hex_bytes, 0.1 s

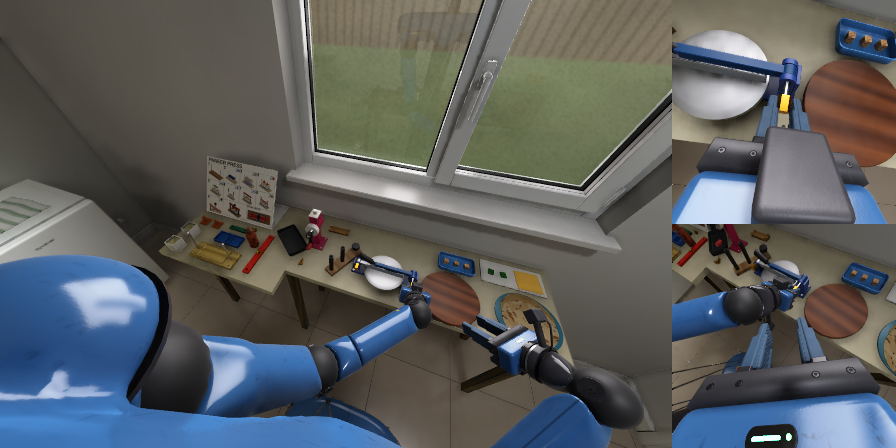R 349 579 207, -29 64 71, 92 0 38, 36. L 292 785 423, 25 65 72, 94 0 -33, 20. Base. Camera 858, 0 72 70, 100 0 0

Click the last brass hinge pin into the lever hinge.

8008008008008008009D08217F781F800800800FFF800800800
